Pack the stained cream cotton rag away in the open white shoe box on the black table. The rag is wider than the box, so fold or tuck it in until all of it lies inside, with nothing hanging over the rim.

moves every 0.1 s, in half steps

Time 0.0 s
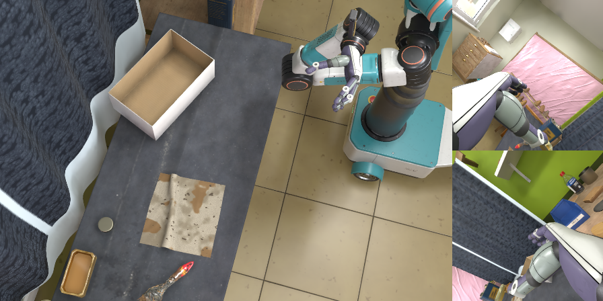C569 R560845554447494415415508552093t515490622i521603619m504605623r487605619l472601598e612922613 L560820422414505449449509586093t515510622i521397619m504395623r487394619l472398598e556896474

hold
L492504497498502496500t500496500i500503501m500504500r500504500l500502501
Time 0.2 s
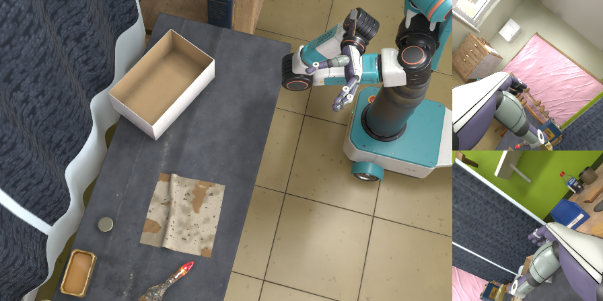C569 R560845554447494415415508552093t515490622i521603619m504605623r487605619l472601598e612922613 L560820422414505449449509586093t515510622i521397619m504395623r487394619l472398598e556896474

L481512492494506491500t500493500i500506502m500507500r500507500l500505503
R501498498 L468522486488508485500t500490500i500509503m500510500r500510500l500507504
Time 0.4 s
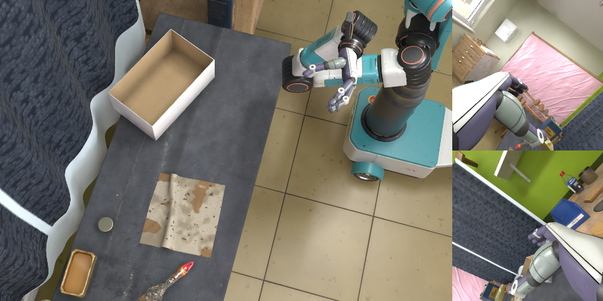C569 R560845554447494415415508552093t515490622i521603619m504605623r487605619l472601598e612922613 L557822421413507451453515587090t515505622i521400620m504400623r488400620l472402600e556898474

L457530481486510481500t500489500i500510503m500511500r500511500l500506503
L448534480485514476500t500489500i500511502m500511500r500511500l501507503
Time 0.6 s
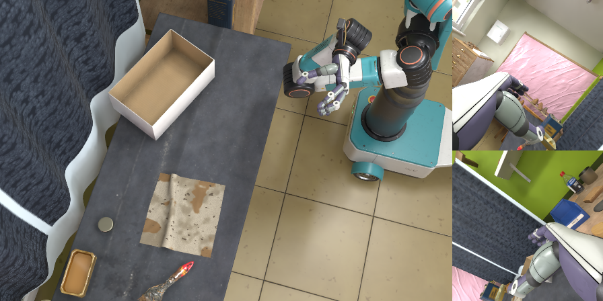C569 R560845553447494415415508552093t515490622i521603619m504605623r487605619l472601598e611922613 L551826419412512454458523588077t515498622i521407622m504407623r488406620l472406602e558903471

L445538481481516474500t500495500i500502500m500501500r500505500
L445540478481514474500t501481499i500509501m500504500r500504500l500505502e523554465
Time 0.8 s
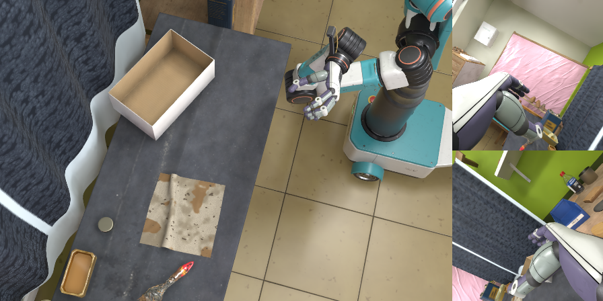C569 R560845553447494415415508552093t515490622i521603619m504605623r487605619l472601598e611922613 L545831417411518459466534588070t515494622i521410622m504409623r488410620l472409604e560909469

L443540477481514474500t500501500i500503500m500502500r500501500l499500500
L445540478480516472500t499500500m500505500r500503500l500502501
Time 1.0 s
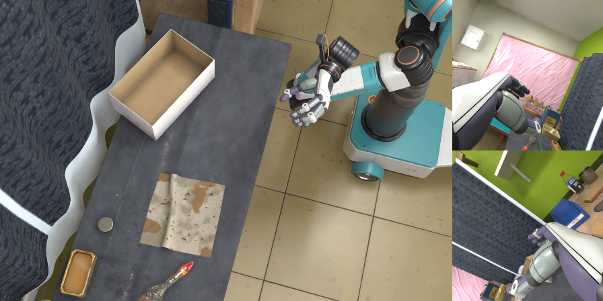C569 R560845553447494415415508552093t515490622i521603619m504605623r487605619l472601598e612922613 L538835415411525462475543587061t515488622i521414623m504411623r488411620l472410604e562915464

L447542479481516474500t500499500i500505501m500502500l500502501
L445542478481516474500t501478496i499514500m500507499
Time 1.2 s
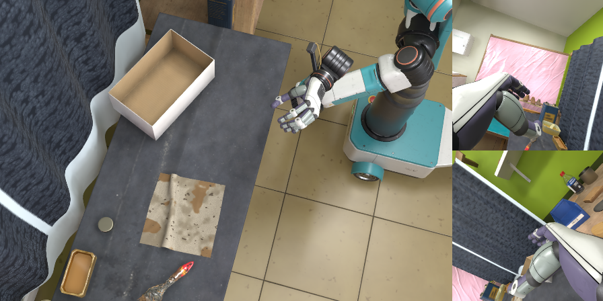C569 R560845553447494415415508552093t515490622i521603619m504605623r487605619l472601598e612922613 L532841412412531466486552584059t515489622i521416623m504413623r488413620l472412605e565919461

L447542479481514474500t500500499i500499500m500501500
L448544478481514474500t500495500i500502500m500503500
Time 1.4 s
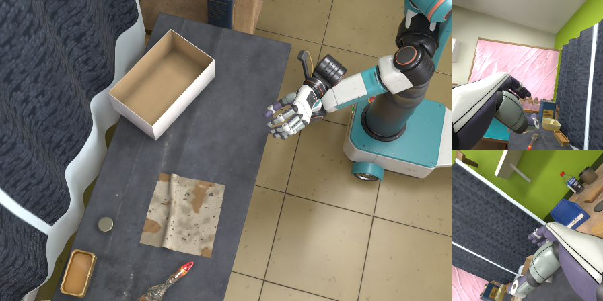C569 R560845553447494415415508552093t515490622i521603619m504605623r487605619l472601598e612922613 L526846410413538468496559581048t515481621i521420623m504416623r488413620l472412605e568923457

L447542479480516472500t499513501i500491499m500498500
L448544480481516471500
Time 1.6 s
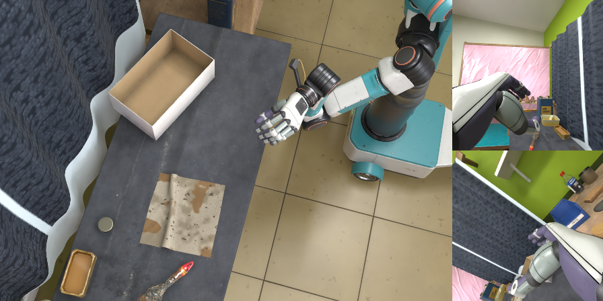C569 R560845553447494415415508552093t515490622i521603619m504605623r487605619l472601598e612922613 L520851408416545470508565576055t515486622i521417623m504415623r488413620l472412605e571926453

L449544479481516474500e526518457
L448544480481516474500t500503500i500498500e527516455
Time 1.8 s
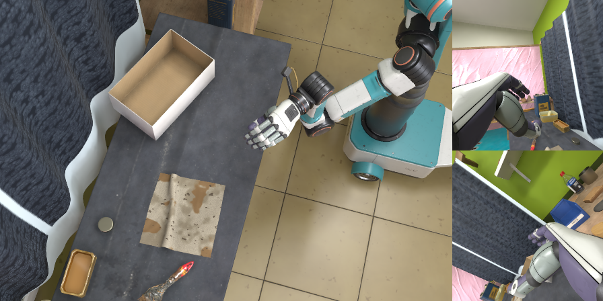C569 R560845553447494415415508552093t515490622i521603619m504605623r487605619l472601598e612922613 L514856406419552471519569570061t515490622i521414622m504414623r488413620l472412605e574928449

L451546480481514474500
L450546482481514474500
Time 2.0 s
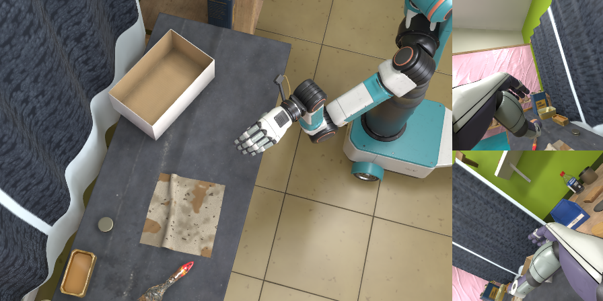C569 R560845553447494415415508552093t515490622i521603619m504605623r487605619l472601598e612922613 L510860404423557472528570565062t515491622i521414623m504414623r488413620l472412605e577929444

L450546482481516474500
L451548480481516474500
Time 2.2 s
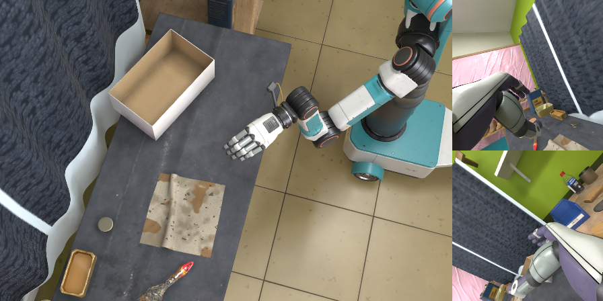C569 R560845553447494415415508552093t515490622i521603619m504605623r487605619l472601598e612922613 L503867401429564472542571556062t515491622i521414623m504414623r488413620l472412605e579930440

L453548481481516474500
L452548483481516474500
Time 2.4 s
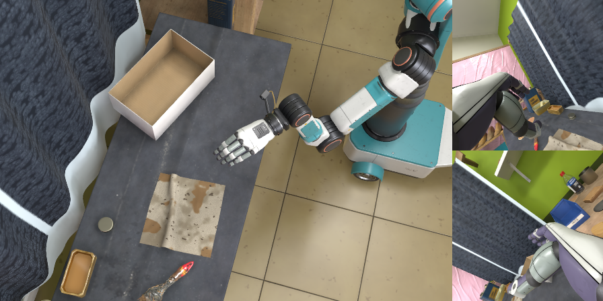C569 R560845553447494415415508552093t515490622i521603619m504605623r487605619l472601598e612922613 L498873399434569471553570548062t515491622i521414623m504414623r488413620l472412605e580929436

L454548482481514474500
L454550482481514474500
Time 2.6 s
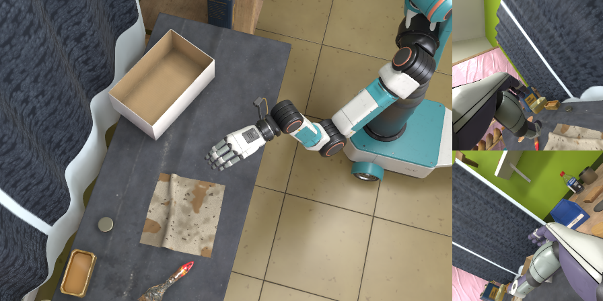C569 R560845553447494415415508552093t515490622i521603619m504605623r487605619l472601598e612922613 L493879397440574469562567540062t515491622i521414623m504414623r488413620l472412605e582928432

L454550482481516474500
L454552482481516474500
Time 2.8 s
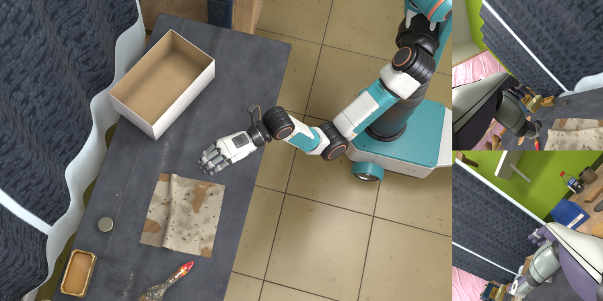C569 R560845553447494415415508552093t515490622i521603619m504605623r487605619l472601598e612922613 L488885395446578467571563531062t515491622i521414623m504414623r488413620l472412605e583926428

L456552483481516474500
L456552483481516474500
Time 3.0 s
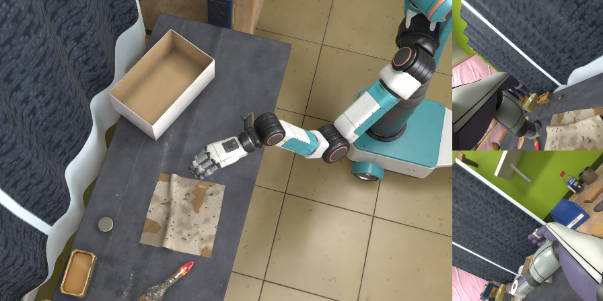C569 R560845553447494415415508552093t515490622i521603619m504605623r487605619l472601598e612922613 L483891393452581465579557522062t515491622i521414623m504414623r488413620l472412605e583924425

L456552483481516474500
L459554483481516474500
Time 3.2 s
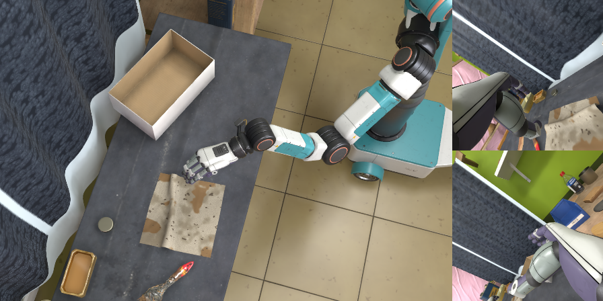C569 R560845553447494415415508552093t515490622i521603619m504605623r487605619l472601598e612922613 L478898391459583461586549513062t515491622i521414623m504414623r488413620l472412605e582921423

L458554484480516475500
L458554484480516475500
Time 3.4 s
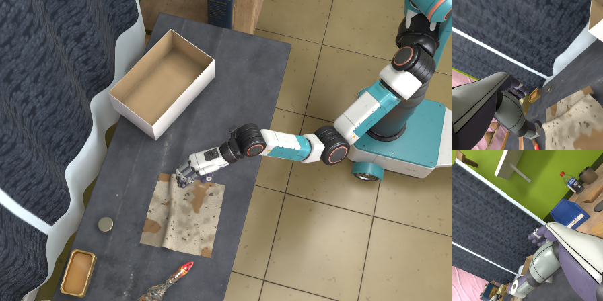C569 R560845553447494415415508552093t515490622i521603619m504605623r487605619l472601598e612922613 L473904389465583457591541504062t515491622i521414623m504414623r488413620l472412605e581917421

L460554484481514474500
L462556485481514474500
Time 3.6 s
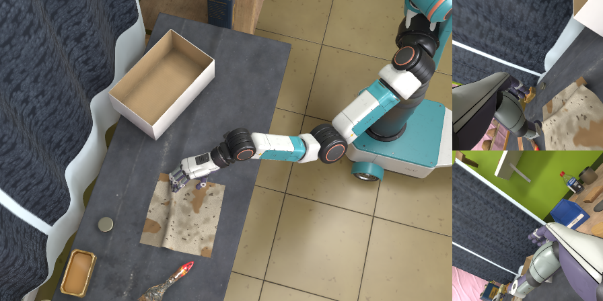C569 R560845553447494415415508552093t515490622i521603619m504605623r487605619l472601598e612922613 L469911387472584453595531497062t515491622i521414623m504414623r488413620l472412605e578913421

L461556486480516472500
L464554486480516475500
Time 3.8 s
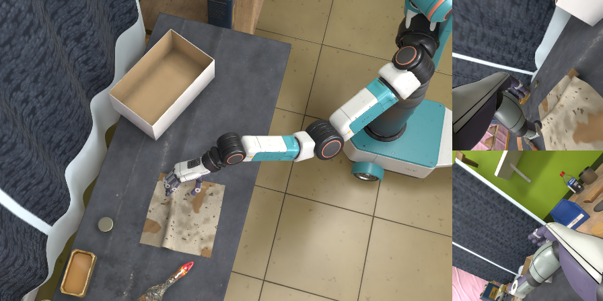C569 R560845553447494415415508552093t515490622i521603619m504605623r487605619l472601598e612922613 L465917385478583448597519489062t515491622i521414623m504414623r488413620l472412605e575909423

L467548488484514477500
L472540491488510482500
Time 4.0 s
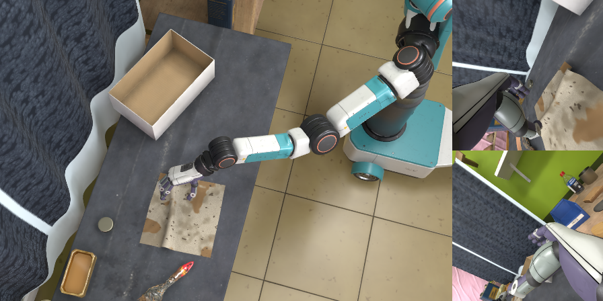C569 R560845553447494415415508552093t515490622i521603619m504605623r487605619l472601598e612922613 L462923383482581445598510483062t515491622i521414623m504414623r488413620l472412605e571904425

L478530493490508486500
L488520497494506491500
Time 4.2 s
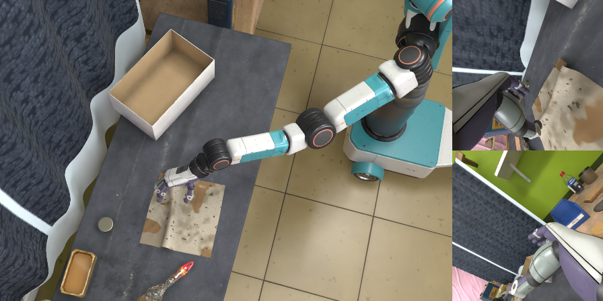C569 R560845553447494415415508552093t515490622i521603619m504605623r487605619l472601598e612922613 L460925382484580443598506481062t515491622i521414623m504414623r488413620l472412605e568899428

hold
hold
hold
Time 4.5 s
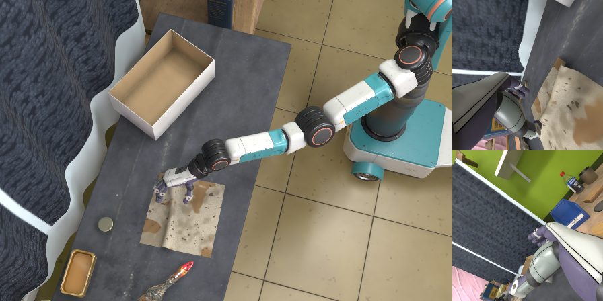C569 R560845553447494415415508552093t515490622i521603619m504605623r487605619l472601598e612922613 L460926382484580442598505480062t515491622i521414623m504414623r488413620l472412605e567898429

hold
hold
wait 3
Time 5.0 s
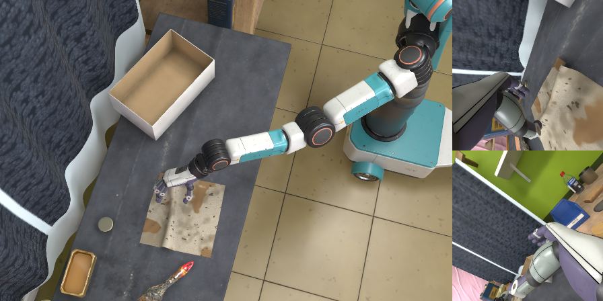C569 R560845553447494415415508552093t515490622i521603619m504605623r487605619l472601598e612922613 L460926382484580442598505480062t515491622i521414623m504414623r488413620l472412605e567898428

L501516498
L501538498
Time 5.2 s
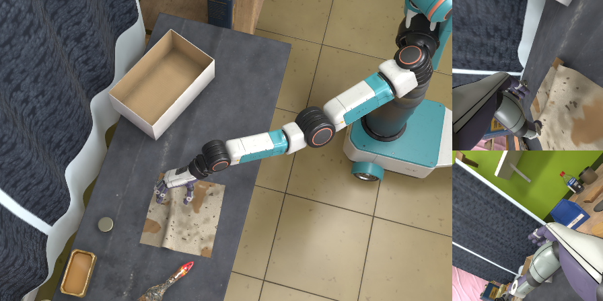C569 R560845553447494415415508552093t515490622i521603619m504605623r487605619l472601598e612922613 L460929382484580442598505480062t515491622i521414623m504414623r488413620l472412605e567898429

L501548498
L503546499
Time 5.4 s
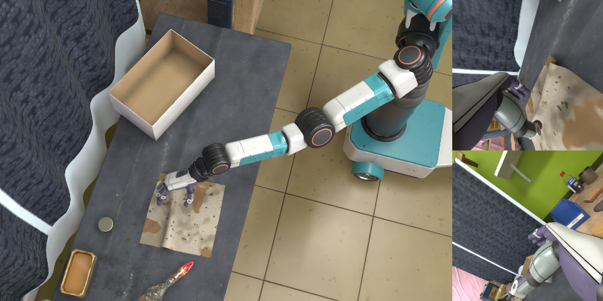C569 R560845553447494415415508552093t515490622i521603619m504605623r487605619l472601598e612922613 L460934382484580442598505480062t515491622i521414623m504414623r488413620l472412605e567900429

L502540501
L500532500
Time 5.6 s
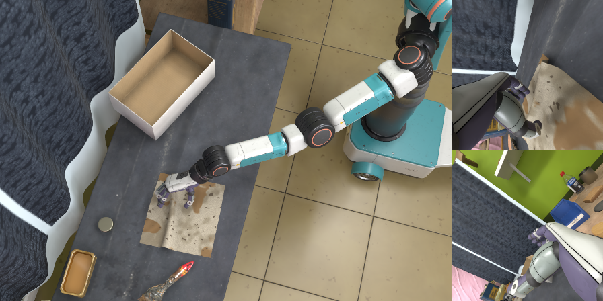C569 R560845553447494415415508552093t515490622i521603619m504605623r487605619l472601598e612922613 L460939382484580442598505480062t515491622i521414623m504414623r488413620l472412605e567901429

L500524500
L500516500
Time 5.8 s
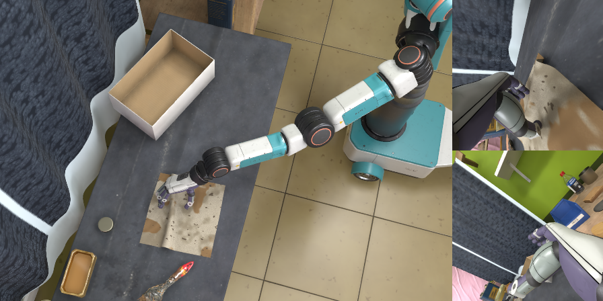C569 R560845553447494415415508552093t515490622i521603619m504605623r487605619l472601598e612922613 L460941382484580442598505480062t515491622i521414623m504414623r488413620l472412605e567901430

L500508500
hold
hold
